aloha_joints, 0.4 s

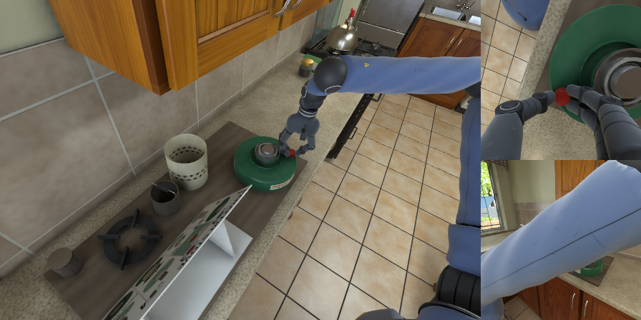R joints 139 45 -125 111 -82 31 111, 682 -321 101, 0 0 -100, 80 59 0, 18, tips 0 -21 176, 15 19 178, -15 21 177. Torso joints 435. Camera 372 279 739, 46 -47 -75, -64 -76 8
[2.431, 0.788, -2.177, 1.941, -1.425, 0.545, 1.944, 0.12, 0.000, -0.021, 0.176, 0.015, 0.019, 0.178, -0.015, 0.021, 0.177, 0.435]

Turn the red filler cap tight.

[2.417, 0.794, -2.155, 1.936, -1.439, 0.545, 2.373, 0.11, 0.000, -0.022, 0.176, 0.015, 0.020, 0.178, -0.015, 0.022, 0.177, 0.434]
